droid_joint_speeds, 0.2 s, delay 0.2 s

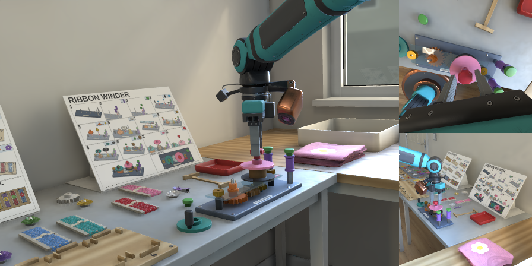R joints 25 -3 109 0 73 123, 566 -237 118, 0 0 -100, 53 -85 0, 43. Camera -60 538 311, 72 -68 -15, -69 -72 -6

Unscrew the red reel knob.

[0.00, 0.00, 0.00, 0.00, 0.00, 0.55, 0.61]
